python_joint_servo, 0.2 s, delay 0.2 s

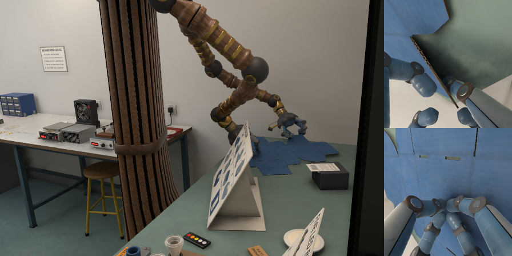R joints -4 52 -133 90 6 -82 -5, 445 130 22, 67 8 -74, -61 64 -47, 9, tips 0 -16 179, 12 -3 177, -3 12 177, -17 0 179. L joints 68 40 -96 60 97 -40 -79, 710 323 19, 45 -56 -69, -44 54 -72, 16, tips 0 1 179, 34 0 132, 0 -35 132, -34 0 132. Torso joints 596. Base. Camera 308 -1533 629, -11 96 -27, 99 10 -5
right.servo_j([-0.067, 0.915, -2.315, 1.574, 0.109, -1.426, -0.084])
right.gripper.move(0.009)
right.move_thumb(0.000, -0.016, 0.179)
right.move_index(0.012, -0.003, 0.177)
right.move_middle(-0.003, 0.012, 0.177)
right.move_ring(-0.017, 0.000, 0.179)
left.servo_j([1.191, 0.692, -1.678, 1.050, 1.698, -0.706, -1.385])
left.gripper.move(0.016)
left.move_thumb(0.000, 0.001, 0.179)
left.move_index(0.034, 0.000, 0.132)
left.move_middle(0.000, -0.035, 0.132)
left.move_ring(-0.034, 0.000, 0.132)
torso.move(0.596)
base.move(0.000, 0.000, 0.000)

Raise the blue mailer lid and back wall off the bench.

right.servo_j([-0.070, 0.910, -2.318, 1.557, 0.106, -1.412, -0.082])
right.gripper.move(0.021)
right.move_thumb(0.000, -0.016, 0.178)
right.move_index(0.025, 0.009, 0.183)
right.move_middle(0.009, 0.025, 0.183)
right.move_ring(-0.015, 0.000, 0.179)
left.servo_j([1.025, 0.718, -1.594, 0.942, 1.772, -0.719, -1.440])
left.gripper.move(0.015)
left.move_thumb(0.000, 0.000, 0.179)
left.move_index(0.034, 0.000, 0.133)
left.move_middle(0.000, -0.035, 0.133)
left.move_ring(-0.034, 0.000, 0.133)
